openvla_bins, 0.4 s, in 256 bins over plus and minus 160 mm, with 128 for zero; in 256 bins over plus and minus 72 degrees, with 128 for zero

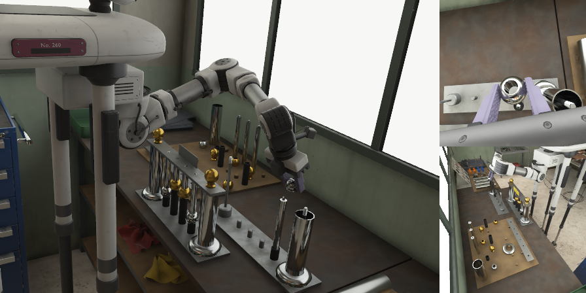R 201 103 1180, 29 73 62, 63 33 -70, 40. Base. Camera 1563, 9 -93 -36

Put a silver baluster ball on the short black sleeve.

112 143 121 128 128 128 69 128 128 128
